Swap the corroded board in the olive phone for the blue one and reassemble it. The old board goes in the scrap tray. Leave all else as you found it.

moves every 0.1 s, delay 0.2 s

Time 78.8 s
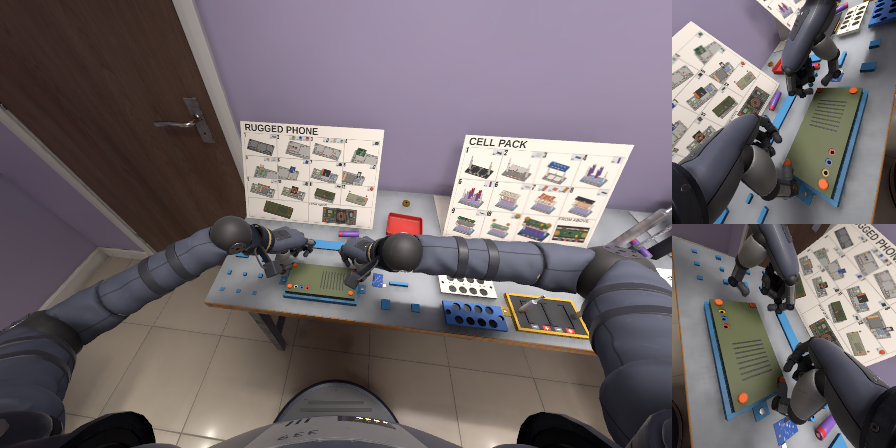C550 R509640328499600499442500582010t517529606i518565608m507543573r490540565l479539558e604583294 L474636332507600497429503430027t516482608i516424609m506456573r490460563l478460558e386599275 E500550

R504492497498509507500t499478515i499525515 L519498493494487489500r500500502l501501501
R504493498498510507500t503479511i500518508 L518499493494488488500
R503495497498510507500t502485504 L518500493494488488500
R504496496498510507500t499493501 L517500494494487489500
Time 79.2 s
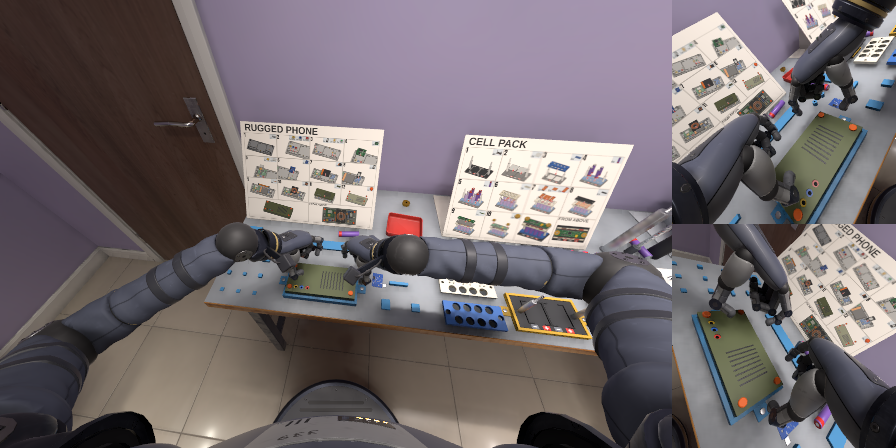C550 R510636328490599498454497589052t515503622i515597625m507543574r490540566l478539559e606584292 L483634329525596490444506417033t515486609i515421610m506456574r490460565l479461560e389604273 E500550

R506497496498510507500t498498500 L517501494494487489500
R506498495499510507500e508502490 L518501493494488489500
R506499495499510507500 L519501492494488489500
R505499495498510507500 L520502492494487488500
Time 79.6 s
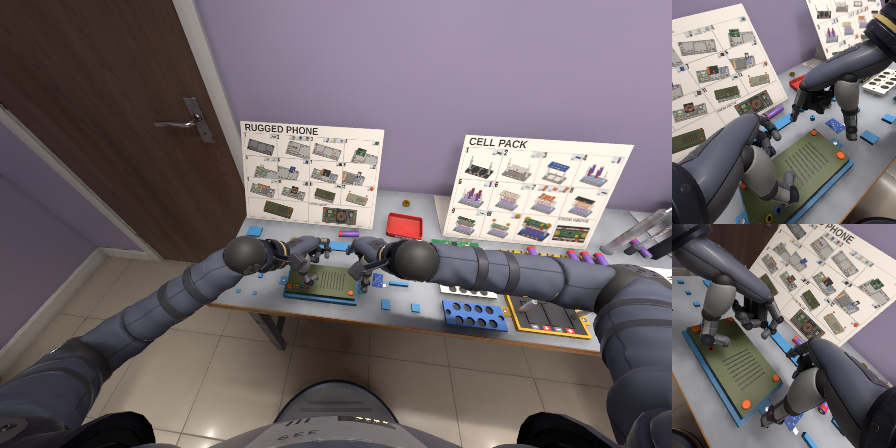C550 R512634326481598498466496594065t515492624i515601625m507543574r490540566l478539559e609587287 L490634327541591488459506409033t515486609i515421610m506456574r490460566l479461560e394611268 E500550

R505500495498510507500 L521503492494487488500
R505500495498509507500 L521504491494488490500
R506500495498509507500 L521506491495490491500
R506500495498510507500 L514505494497494494500
